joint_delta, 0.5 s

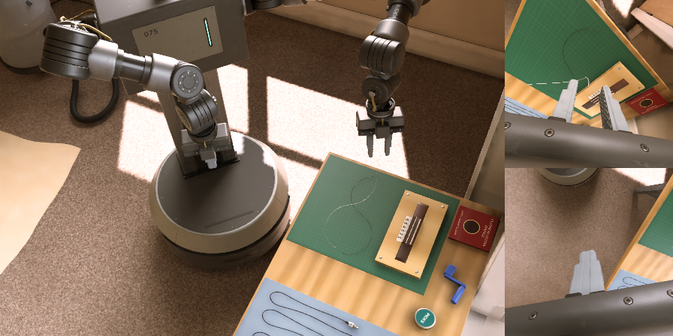R joints 132 -1 -121 107 -48 32 -152, 450 -20 1034, 0 0 -100, 17 98 0, 0. L joints 112 59 -113 112 -71 0 127, 520 395 952, 25 -7 -97, 26 97 0, 31. Torso joints 696. Camera 1334 -68 2315, -54 9 -84, 31 95 -10

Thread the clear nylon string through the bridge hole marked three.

R500500500499500500500501 L477494498491517485495491
